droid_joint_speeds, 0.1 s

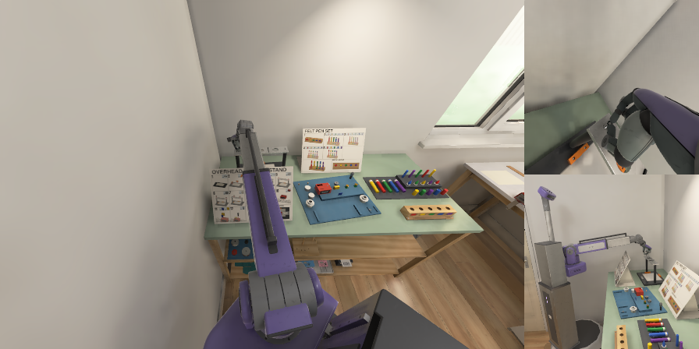R joints 38 95 210 13 -60 -22, 702 -448 1040, 0 0 -100, 94 -33 0, 0, tips 18 38 104, 20 56 104, 7 33 70, -7 29 65, -16 31 56. Torso joints 683. Base. Head -49 44. Camera 11 108 1667, 48 -54 -69, -75 -66 0

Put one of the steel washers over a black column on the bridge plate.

[0.00, 0.00, 0.000, 0.00, 0.00, 0.00, 1.00, 0.000, 0.000, 0.000, 0.000, 0.000, 0.000, 0.000, 0.000, 0.000, 0.000, 0.000, 0.000, 0.000, 0.000, 0.000, 0.000, 0.000, 0.000, 0.00, 0.00, 0.00]
